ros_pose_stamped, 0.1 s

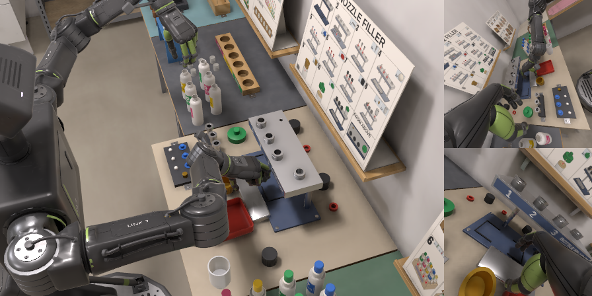R 542 81 63, 16 0 -99, 99 4 16, 68, tips 14 6 124, 24 88 126, 6 88 125, -10 40 66, -21 39 60. L 434 383 316, 0 0 -100, -50 87 0, 35, tips 15 -22 124, 23 -72 126, 6 -72 125, -10 -40 66, -21 -39 59. Base. Camera 287 -735 1151, 15 66 -74, 96 -27 -5
right_pose: {position: {x: 0.5419, y: 0.0814, z: 0.0633}, orientation: {x: 0.690, y: 0.720, z: 0.056, w: 0.055}}
right_gripper: {position: 0.0677}
right_thumb: {thumb_x: 0.0145, thumb_y: 0.0056, thumb_z: 0.1242}
right_index: {index_x: 0.0241, index_y: 0.0882, index_z: 0.1256}
right_middle: {middle_x: 0.0060, middle_y: 0.0885, middle_z: 0.1255}
right_ring: {ring_x: -0.0098, ring_y: 0.0402, ring_z: 0.0660}
right_little: {little_x: -0.0214, little_y: 0.0392, little_z: 0.0596}
left_pose: {position: {x: 0.4337, y: 0.3827, z: 0.3155}, orientation: {x: 0.258, y: -0.966, z: -0.001, w: 0.002}}
left_gripper: {position: 0.0350}
left_thumb: {thumb_x: 0.0149, thumb_y: -0.0217, thumb_z: 0.1244}
left_index: {index_x: 0.0234, index_y: -0.0718, index_z: 0.1256}
left_middle: {middle_x: 0.0060, middle_y: -0.0715, middle_z: 0.1249}
left_ring: {ring_x: -0.0098, ring_y: -0.0401, ring_z: 0.0662}
left_little: {little_x: -0.0214, little_y: -0.0389, little_z: 0.0594}
base: {forward: 0.0000, left: 0.0000, turn_left: 0.000}

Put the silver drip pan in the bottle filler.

right_pose: {position: {x: 0.5425, y: 0.0810, z: 0.0511}, orientation: {x: 0.690, y: 0.720, z: 0.056, w: 0.055}}
right_gripper: {position: 0.0681}
right_thumb: {thumb_x: 0.0146, thumb_y: 0.0053, thumb_z: 0.1250}
right_index: {index_x: 0.0242, index_y: 0.0884, index_z: 0.1256}
right_middle: {middle_x: 0.0060, middle_y: 0.0887, middle_z: 0.1259}
right_ring: {ring_x: -0.0099, ring_y: 0.0402, ring_z: 0.0653}
right_little: {little_x: -0.0215, little_y: 0.0387, little_z: 0.0596}
left_pose: {position: {x: 0.4336, y: 0.3826, z: 0.3156}, orientation: {x: 0.258, y: -0.966, z: -0.001, w: 0.002}}
left_gripper: {position: 0.0345}
left_thumb: {thumb_x: 0.0155, thumb_y: -0.0216, thumb_z: 0.1244}
left_ring: {ring_x: -0.0099, ring_y: -0.0402, ring_z: 0.0655}
left_little: {little_x: -0.0209, little_y: -0.0389, little_z: 0.0593}
base: {forward: 0.0000, left: 0.0001, turn_left: 0.000}
